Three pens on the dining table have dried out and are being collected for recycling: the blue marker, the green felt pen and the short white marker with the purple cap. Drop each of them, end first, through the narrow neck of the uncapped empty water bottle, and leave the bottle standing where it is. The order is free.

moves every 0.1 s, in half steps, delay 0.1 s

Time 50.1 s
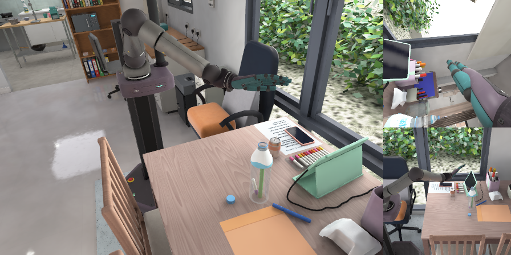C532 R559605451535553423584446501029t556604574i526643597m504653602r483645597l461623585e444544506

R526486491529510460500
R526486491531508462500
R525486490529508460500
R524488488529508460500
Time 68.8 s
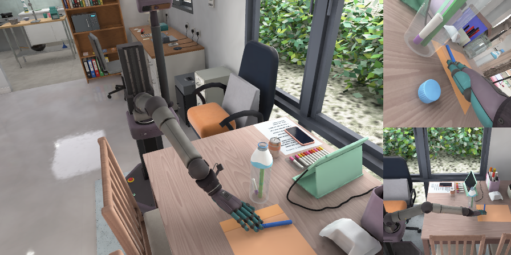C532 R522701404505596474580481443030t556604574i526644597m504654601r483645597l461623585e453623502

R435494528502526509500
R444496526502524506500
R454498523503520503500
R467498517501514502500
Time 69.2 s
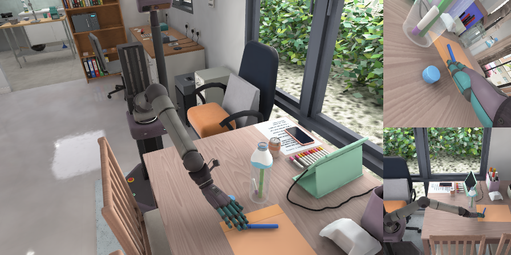C532 R512700408497597475572484432030t556604574i526644597m504654602r483645597l461623585e455614508

R477500514501510502500
hold
hold
hold
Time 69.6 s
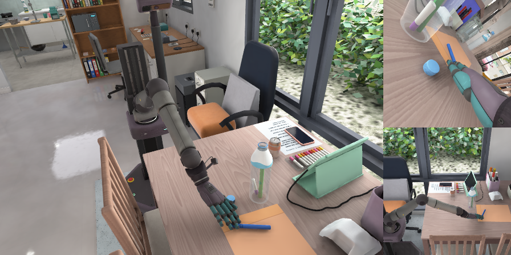C532 R508700410495597476568485428030t556604574i526644597m504653602r483645597l461623585e456612510

hold
R493500504
R488500507500502500500
R476502515500506500500
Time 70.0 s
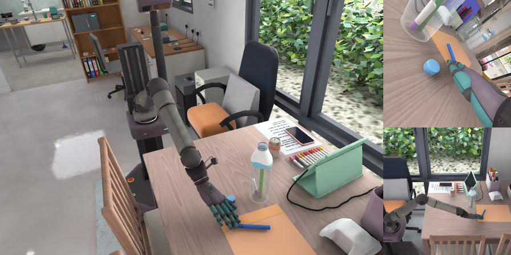C532 R507700410495597476568485428030t556604574i526644597m504654602r483645597l461623585e455611510

R462502523500510500500
R444502536500516500500
R430502547500520500500
R418502558500524500500
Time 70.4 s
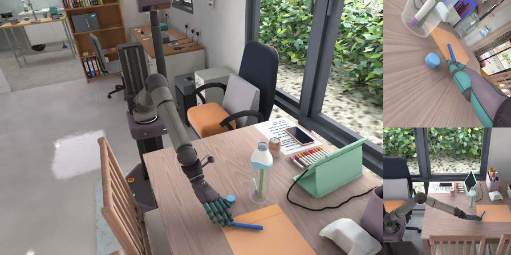C532 R500700415494597476562485423030t556604574i526644597m504654601r483645597l461623585e454606514

R413502564500526500500
R413502570500526500500
R415500570500526500500
R424500568500524500500
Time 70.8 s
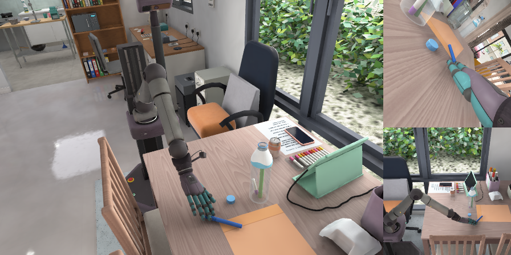C532 R486700426491597477550485415030t556604574i526644597m504653602r483645597l461623585e453597522

R432500562501522502500
R448502551501518502500
R461502538501512502500
R476502525500508500500
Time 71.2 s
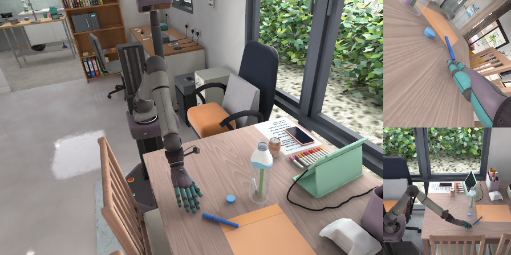C532 R477700434488597478541485410030t556604574i526644597m504653602r483645597l461623585e455592529

R484500516
R491498508
R495490504
R497472503
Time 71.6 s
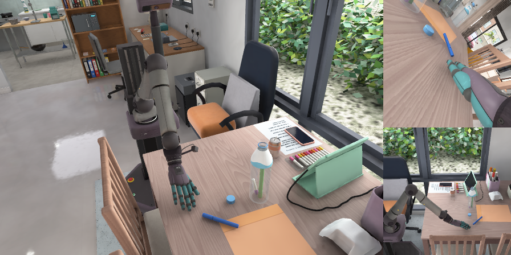C532 R475699436488597478539485409030t556604574i526644597m504653602r483645597l461623585e455591530

R497450503
R497422503
R494406502
R494408502
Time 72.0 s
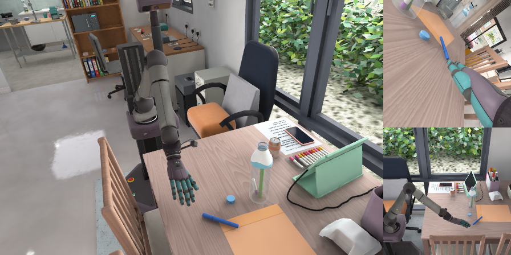C532 R475689436488597478539485409030t556604574i526644597m504653602r483645597l461623585e455587537

R493426501
R494454499
hold
hold
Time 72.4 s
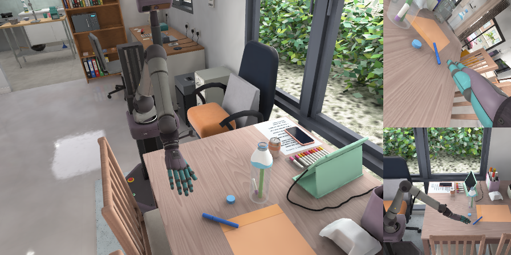C532 R475679436488597479539485409030t556604574i526644597m504653602r483645597l461623585e454584542

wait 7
Rt503498501i499498502m500499501
Rt518481511i496490510m499482514r500491509l500499502
Rt521453530i492478520m499430522r502454523l502481514
Rt500425543i491469522m501399490r505410506l511438515
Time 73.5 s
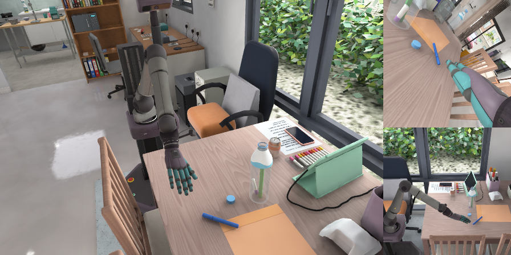C532 R475679436487597479539485409031t566594581i524638603m504642612r483640603l461622586e454584542

Rt457410540i493475516m503416460r507410466l517421485
Rt442428522i497482509m502460456r506444450l514441459
R498502501t458457504i499494502m501491478
Rt482481497m500498493l505498483
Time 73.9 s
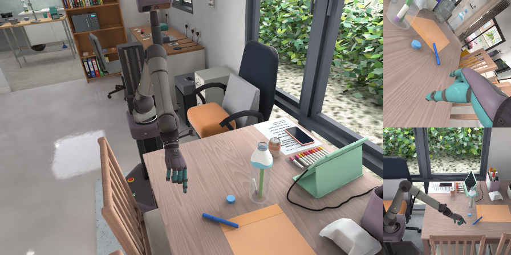C532 R475679436487597479539485409061t529499626i516607623m506544581r490541576l477539570e454584542

Rt491493498m500500495r500500494l501500495
R502500496502502499500t494513500i500490501
R505494488503504497500t495511501i499488501
R515484474505510496500t498512500i499489500
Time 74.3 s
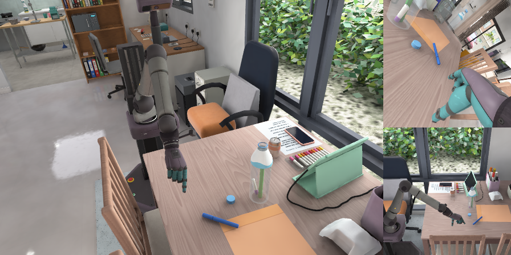C532 R475679436488597479539485409059t516496625i515597626m506544575r490540567l479539560e455585542

R525476461508518494500t500508495i500491491r500500499
R536472449512526493500t500511488i500491486
R544470440515534490500t501512483i501490483e587562485
R546472436514540489500t501510486i501491489
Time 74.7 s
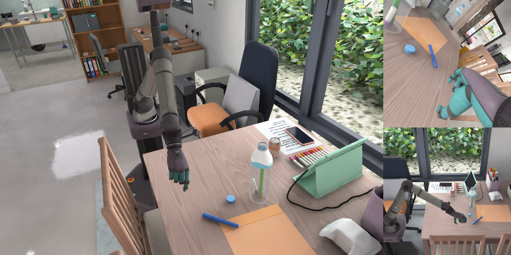C532 R479676430489598485529489405037t515510617i515581615m506544575r490540566l479539560e465591540

R549478436512542490500t501512492i501490495
R545486439511544491500t501510497i501490499
R544496443508546491500t500504500i500495500
R541506446506546492500i500496500
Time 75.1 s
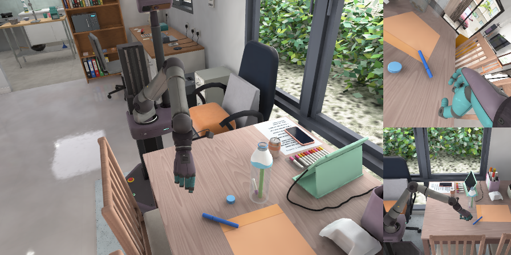C532 R487672420492600495505495400018t517523606i517569608m506544575r490540566l479539560e477604534

R539514447504546492500t500499500i500498500
R537524451504546492500t500501500
R534532453501548492500t501504500
R529542460501546492500t500502499i500497499m500500499r500500499
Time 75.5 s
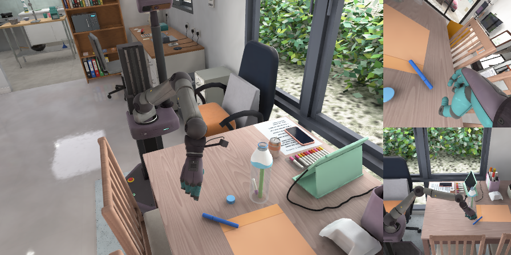C532 R494674411496600499479499402017t517524606i517568608m506544574r490540566l479539560e481619525

R524550467499542493500t500503500i500499500m501500500r499500500
R516554476499534493500t500501499i500498499r500500499
R508552485t500500501i500501500r500501500
R504542492t500501500
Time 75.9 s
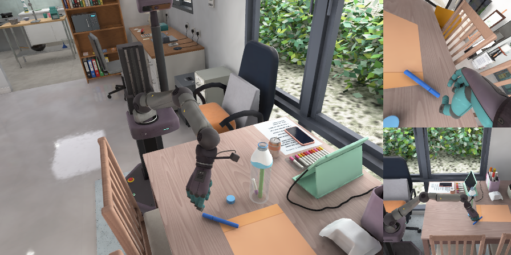C532 R499682406500600500458500409013t517527606i517566607m507544574r490540566l479539560e481632517

R502530499m499500500
R500520500
Rr500499500
R497504503500500500500
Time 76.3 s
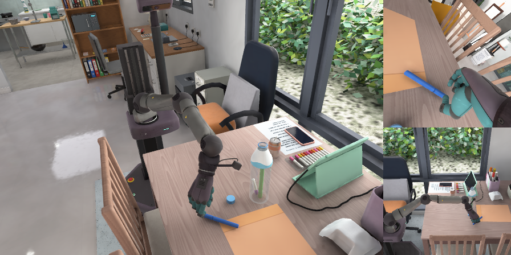C532 R499687405500600500456500410013t517527606i517567607m506544574r490541566l479539560e481634516

R497502503
hold
hold
R496518501
R496534501
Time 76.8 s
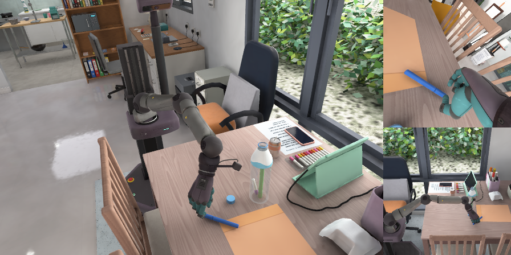C532 R499687405500600500456500410013t517527606i517567607m506544574r490540566l479539560e481634516

R496548501
R498548501t500505500i500496500
R498540501
R498530501t501504500i501495500
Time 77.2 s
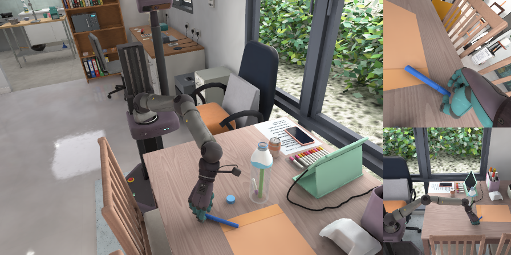C532 R499695405500600500456500410008t517531606i518565608m506543574r490540566l479539560e482637516

R498518501i501495500
Ri500495500
Rt500501500i500496500
Rt500502500i500496500
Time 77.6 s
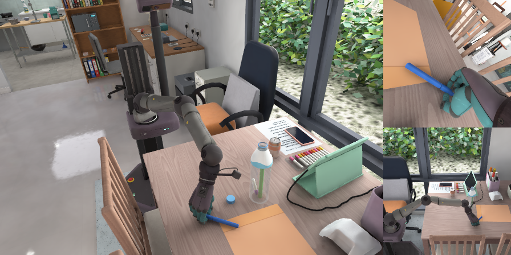C532 R499696405500600500456500410004t518532606i518560607m506543574r490540566l479539560e482638516

Rt500503500i500498500
Rt500500499
Rt500502498i500497498m500500498r500501498l500500498
Rt501505497i501495497m500500497r500500497
Ri501495498m500500497r500500497l501500497
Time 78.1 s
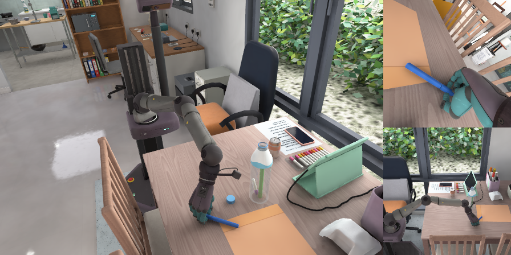C532 R499696405500600500456500410002t518534605i518559606m506543572r490540564l479539558e482638516

Ri501495499m500500497r500500497
R498498504m500500497r500500497l501501497
R498490504m500500497r500500497
R500468503500496503500t500505498i501494498m500500497r500500497l500500498
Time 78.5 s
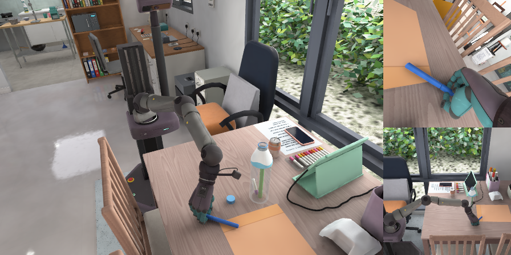C532 R499696405500600500456500410002t518534605i519559607m506543569r490540561l479540555e482638516

R500438503495488507500m500500497r500500497l500500498
R503406503492480512500
R508382506488470517500m501500497r500501498l500501498e507444530
R511370507485464523500
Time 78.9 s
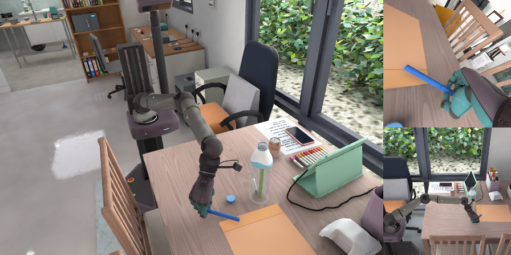C532 R500684405495600496464495407001t518534606i519558608m506544565r491540558l479540553e483631519

R515368508483462527500
R517372512482462528500m500501499r499501499l500501499
R519380513480462529500
R519390513479464531500
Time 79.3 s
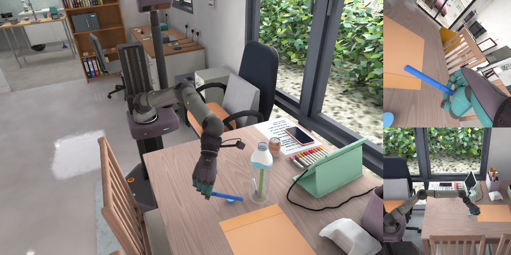C532 R502663406482597484487482403002t518534606i519558608m507544563r490541557l478541551e484623526

R521398513478466533500m500501499r500502499
R524406514477468535500
R524412514477468535500
R523416515478470536500
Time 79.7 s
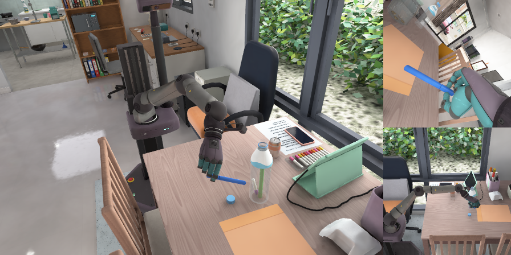C532 R505646407469589468509469405002t518534606i519558608m507545562r490543556l478542551e486617534

R526422515478472536500
R526426515478472539500
R526430515478474539500
R526432515478474539500
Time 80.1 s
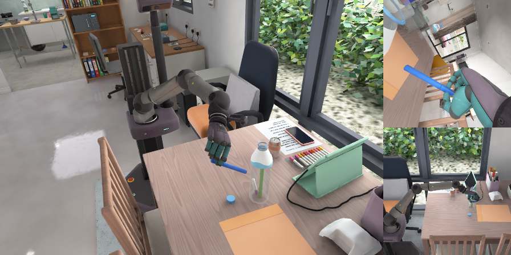C532 R510633409458577452532462413002t518534606i519558608m507545562r490543556l478542551e488614540

R526434515479474541500e511494529
R526436515479476541500e510494528
R527440514479476541500e508494525
R527442514480476542500e504490523
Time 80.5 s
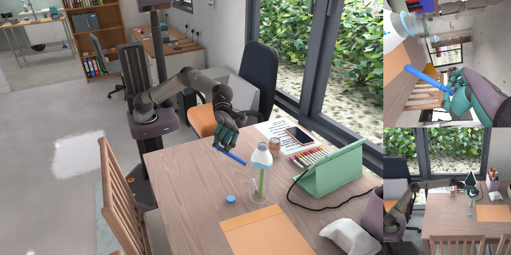C532 R514622410450559437552462423002t518534606i519558608m507545562r490543556l478542551e490614545

R528442515480476542500
R530442517480476542500
R530444517480478542500
R531444516482478544500
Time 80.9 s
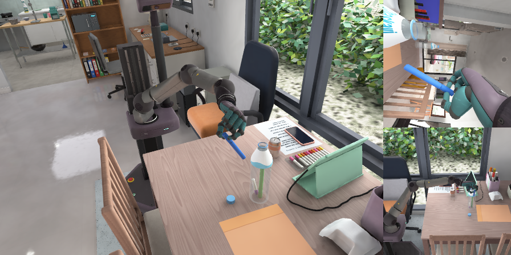C532 R519612412447540425569469435002t518534606i519558608m507545562r490543556l478542551e491612549

R534444516482478544500
R535444517483476542500
R537444519485476544500t501505499i501494497
R539444519485478544500
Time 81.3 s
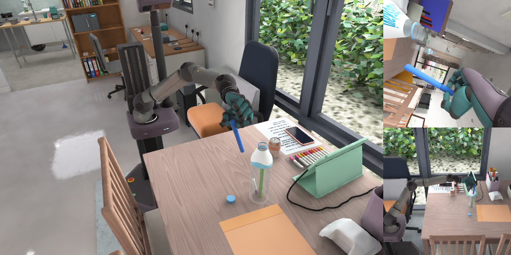C532 R525602414450519415583482447002t518534606i519558608m507545562r490543556l478542551e490609552

R545444520485478544500
R559442524487480537500
R580436530
R595452536496492511500
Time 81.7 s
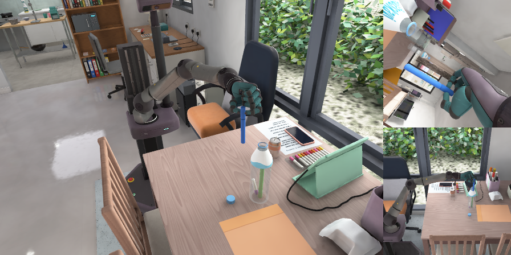C532 R535592417458502409590497458003t518534607i519558608m507545562r490543556l478542551e488606551

R595488536
R574524530
R548540520
R523538512
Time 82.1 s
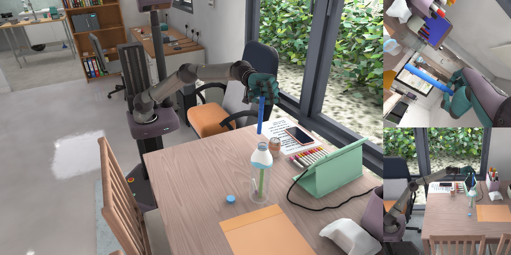C532 R548592422459501409591499459003t518534607i519558608m507545562r490543556l478542551e490612547

R506528508
R498520504
R497512503
hold
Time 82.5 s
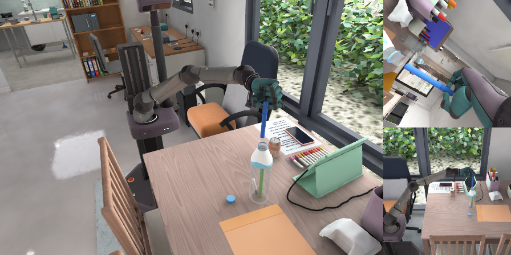C532 R550595423459501409591498459003t518534607i519558608m507545562r490543556l478542551e492613549

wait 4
R495500504
R494500505
hold
hold
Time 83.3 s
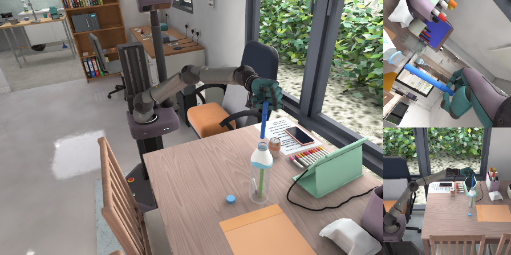C532 R550596423459501409591498459003t518534607i519558608m507545562r490543556l478542551e492613549

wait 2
R496504501497502500500
R497506500496502498500
R499510498
R498512501
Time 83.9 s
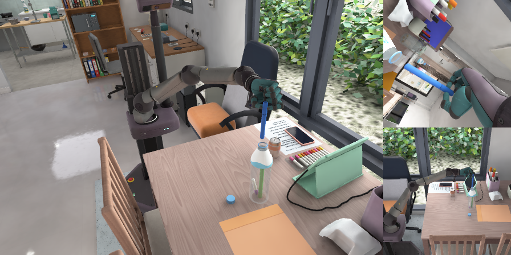C532 R550596423458500409591498458003t518534607i519558608m507545562r490543556l478542551e492614549

R497518503
R495524504
R497528503
R497526503
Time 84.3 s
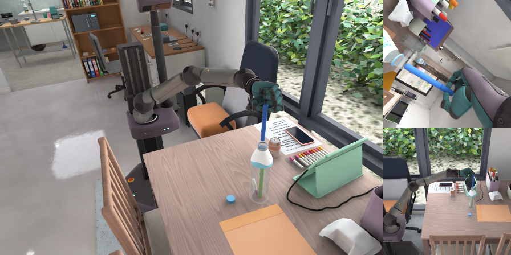C532 R550599422458500409591497458003t518534607i519558608m507545562r490543556l478542551e494615551

R497518503t502506498
hold
hold
hold
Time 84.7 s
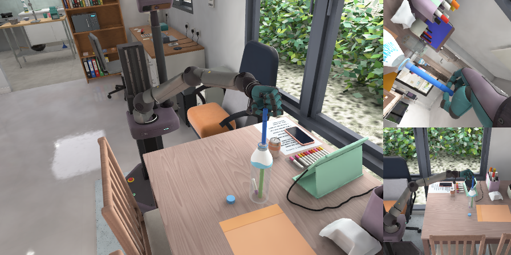C532 R550601423458500409591497458002t519534607i519558608m507545562r490543556l478542551e494616551

R496516501497500500500
R496534501
R497558503
R498576504
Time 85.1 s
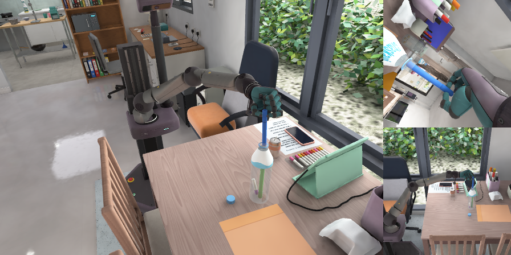C532 R550604422458499409591497458002t519534607i519558608m507545562r490543556l478542551e496619553

R497584503
R497584503
R496568501
R497552503t500504498i500495498
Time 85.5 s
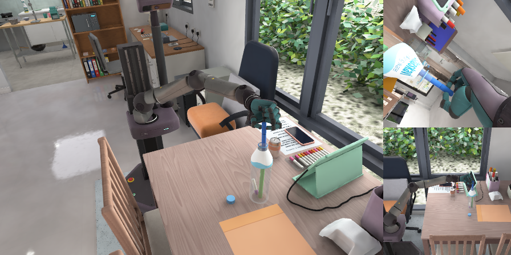C532 R550617423458499409591497458002t519534607i519558608m507545562r490543556l478542551e501626557

R496532501t500502499i500498499
R496520501t500499500i500501500
Rt500497500i500503500
Rt500495500i500505500
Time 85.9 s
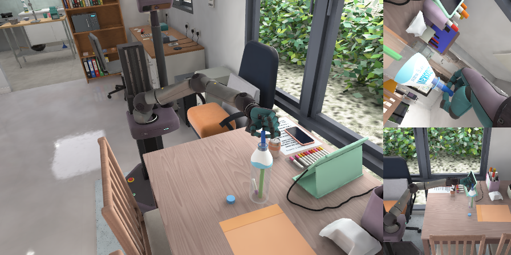C532 R550622422458499409591497458004t519533607i519559608m507545562r490543556l478542551e502629558

Rt498487500i498515499m500499505r500498504l500500503
Rt498490500i498512500m500498507r500499504l500499503
Rm500499508r500498507l501498506
Ri500501500m499500506
